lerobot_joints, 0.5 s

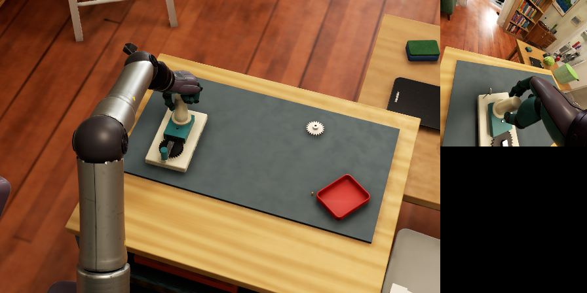R joints -18 38 -5 75 -32 46 68, 680 94 124, -1 2 -100, 83 -56 -2, 36, tips 15 21 125, 24 72 126, 7 72 125, -10 40 66, -21 39 59. Torso joints 661. Base. Camera -435 -430 1555, 57 21 -80, 35 -94 0
{"j1.pos": -18.5, "j2.pos": 38.1, "j3.pos": -5.4, "j4.pos": 75.2, "j5.pos": -32.2, "j6.pos": 46.2, "j7.pos": 67.9, "grip.pos": 37, "thumb_x.pos": 15.3, "thumb_y.pos": 21.2, "thumb_z.pos": 124.7, "index_x.pos": 23.7, "index_y.pos": 72.1, "index_z.pos": 125.8, "middle_x.pos": 6.8, "middle_y.pos": 72.0, "middle_z.pos": 125.4, "ring_x.pos": -10.2, "ring_y.pos": 40.1, "ring_z.pos": 66.2, "little_x.pos": -21.3, "little_y.pos": 39.4, "little_z.pos": 59.3, "t1.pos": 661.5, "forward.pos": 0.0, "left.pos": 0.0, "turn_left.pos": 0.0}

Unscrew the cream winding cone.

{"j1.pos": -23.4, "j2.pos": 61.4, "j3.pos": -16.3, "j4.pos": 34.3, "j5.pos": -19.8, "j6.pos": 99.2, "j7.pos": 110.7, "grip.pos": 38, "thumb_x.pos": 14.7, "thumb_y.pos": 20.8, "thumb_z.pos": 124.6, "index_x.pos": 23.5, "index_y.pos": 72.2, "index_z.pos": 125.9, "middle_x.pos": 6.7, "middle_y.pos": 72.7, "middle_z.pos": 125.5, "ring_x.pos": -10.2, "ring_y.pos": 40.1, "ring_z.pos": 65.7, "little_x.pos": -21.7, "little_y.pos": 39.5, "little_z.pos": 58.9, "t1.pos": 661.3, "forward.pos": 0.0, "left.pos": 0.2, "turn_left.pos": 0.0}
